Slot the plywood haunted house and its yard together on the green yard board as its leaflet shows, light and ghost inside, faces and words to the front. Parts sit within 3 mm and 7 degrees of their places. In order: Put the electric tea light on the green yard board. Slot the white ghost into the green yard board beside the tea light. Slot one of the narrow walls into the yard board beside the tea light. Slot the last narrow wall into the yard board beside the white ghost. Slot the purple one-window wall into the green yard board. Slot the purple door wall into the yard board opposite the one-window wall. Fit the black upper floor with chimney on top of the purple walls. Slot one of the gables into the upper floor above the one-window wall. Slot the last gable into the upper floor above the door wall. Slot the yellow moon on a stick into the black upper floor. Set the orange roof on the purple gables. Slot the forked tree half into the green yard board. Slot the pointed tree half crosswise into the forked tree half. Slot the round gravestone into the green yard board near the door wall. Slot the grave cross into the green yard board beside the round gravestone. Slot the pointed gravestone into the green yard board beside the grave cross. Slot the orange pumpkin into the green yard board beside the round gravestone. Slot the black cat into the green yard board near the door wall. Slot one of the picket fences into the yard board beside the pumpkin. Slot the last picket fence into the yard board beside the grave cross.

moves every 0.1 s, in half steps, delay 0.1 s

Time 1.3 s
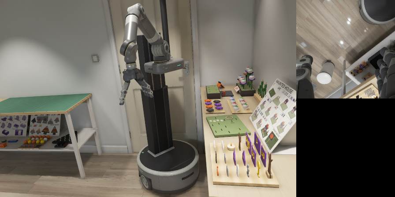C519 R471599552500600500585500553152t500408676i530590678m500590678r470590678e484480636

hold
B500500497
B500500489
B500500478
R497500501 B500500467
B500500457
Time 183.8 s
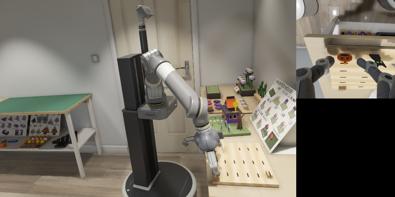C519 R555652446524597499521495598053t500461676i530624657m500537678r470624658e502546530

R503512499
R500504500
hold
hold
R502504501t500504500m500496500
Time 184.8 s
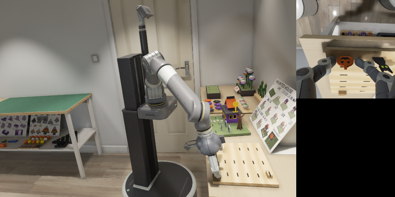C519 R556656445524597499521495598041t500467676i530624657m500531678r470624658e502548528

Rt500505500m500495500
Rt500502499i500499501m500496499r500500499
Rt500504498i500495504m500493498r500497503
R500498500i500493506r500494505
R500490500t500506499i500493506m500492498r500494505
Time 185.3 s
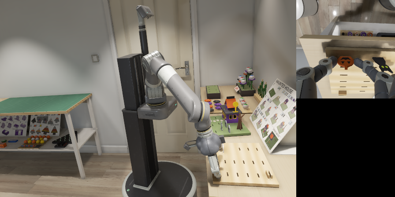C519 R556656445524597499521495598038t500468676i530620661m500530678r470620662e502548528

R500480500i500492506r500494504
R500472500t500505499i500492506r500495504
R500466500
R497450501i500494504r500495503
R497434507r500499501
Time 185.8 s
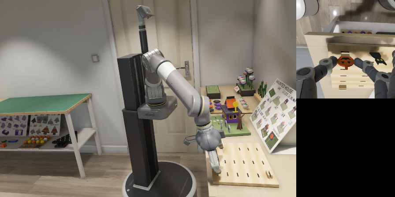C519 R556647445524597499521496598037t500469676i530611668m500530678r470612667e502545531

R505434532
R516446558502498501500i500497501r500498501
R526470581502496501500i500497501r500499500
R531494596502496501500i500497502
R531504602500496500500i500497502
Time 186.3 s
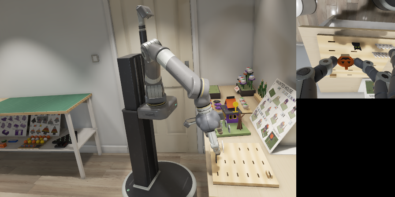C519 R560635460524597500519496598037t500469676i530605671m500530678r470606671e502534541

R531504602501496498500
R531504602503496499500
R531504602502496501500
R533504603502494501500
R532504605
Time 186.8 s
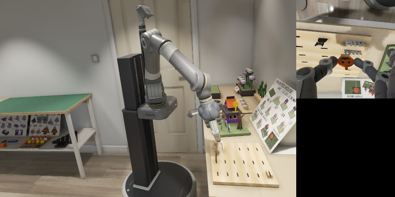C519 R570637491524597500515496599037t500469676i530603672m500530678r470606672e504520560

R531504602502496501500
R531504602502496501500
R533504603503496499500
R531504602501494498500
R531504602
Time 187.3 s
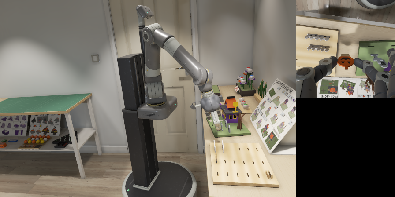C519 R578638517525597502512495599037t500469676i530603672m500530678r470606672e506514573

R533504603502496501500
R534504601502496501500
R532504600502496501500
R531504602500494500500
R532506600
